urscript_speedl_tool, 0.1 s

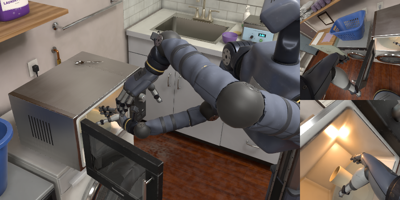R -225 928 1302, -100 6 0, 0 0 100, 96, tips 15 -13 123, 21 106 124, 4 106 125, -13 107 122, -28 105 102. L -26 591 893, 13 98 12, 97 -15 19, 96, tips 15 12 123, 21 -106 124, 4 -106 125, -13 -107 122, -28 -104 102. Camera 1913, 0 54 84, 100 -1 0

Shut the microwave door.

speedl(in_tool([-0.008, -0.047, -0.229, 0.00, 0.00, 0.00]), a=5) # right
rq_move(0) # right
set_thumb([0.000, 0.000, 0.000]) # right
set_index([0.000, 0.000, 0.000]) # right
set_middle([0.000, 0.000, 0.000]) # right
set_ring([0.000, 0.000, 0.000]) # right
set_little([0.000, 0.000, 0.000]) # right
speedl(in_tool([0.057, -0.017, 0.225, -0.26, 0.16, 0.12]), a=5) # left
rq_move(0) # left
set_thumb([0.000, 0.000, 0.000]) # left
set_index([0.000, 0.000, 0.000]) # left
set_middle([0.000, 0.000, 0.000]) # left
set_ring([0.000, 0.000, 0.000]) # left
set_little([0.000, 0.000, 0.000]) # left
